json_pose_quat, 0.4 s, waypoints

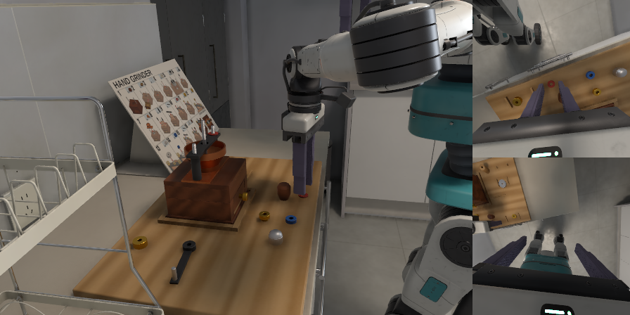R 305 7 347, 0 0 -100, 0 -100 0, 128. L 280 341 51, 0 0 -100, -14 99 0, 38. Base. Camera -36 998 415, 56 -74 -38, -81 -58 -5
{"right": {"position": [0.305, 0.007, 0.347], "rotation": [0.000, -1.000, 0.000, 0.000], "gripper": 0.128}, "left": {"position": [0.280, 0.341, 0.051], "rotation": [0.001, -0.070, 0.998, 0.000], "gripper": 0.038}, "base": [0.000, 0.000, 0.000]}

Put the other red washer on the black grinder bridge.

{"left": {"position": [0.281, 0.341, 0.034], "rotation": [-0.001, -0.065, 0.998, 0.001]}}
